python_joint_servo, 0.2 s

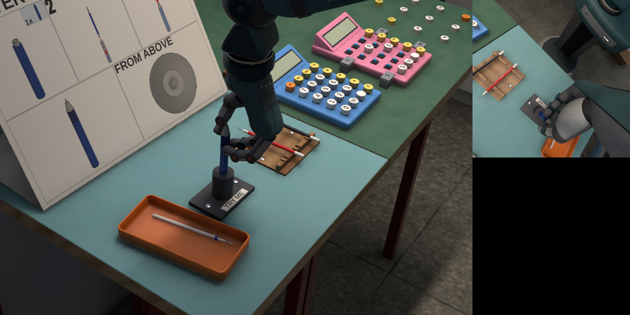R joints -14 18 100 62 -169, 549 104 117, 60 4 -80, -80 -5 -60, 13, tips 16 33 124, 21 59 125, 3 61 125. Torso joints 489. Camera 70 752 735, 45 -63 -63, -79 -61 5
arm.servo_j([-0.252, 0.309, 1.749, 1.083, -2.952])
arm.gripper.move(0.013)
arm.move_thumb(0.016, 0.033, 0.124)
arm.move_index(0.021, 0.059, 0.125)
arm.move_middle(0.003, 0.061, 0.125)
torso.move(0.489)

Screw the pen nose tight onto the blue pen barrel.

arm.servo_j([-0.266, 0.326, 1.725, 1.090, -2.720])
arm.gripper.move(0.000)
arm.move_thumb(0.016, 0.041, 0.121)
arm.move_index(0.021, 0.051, 0.122)
arm.move_middle(0.004, 0.056, 0.123)
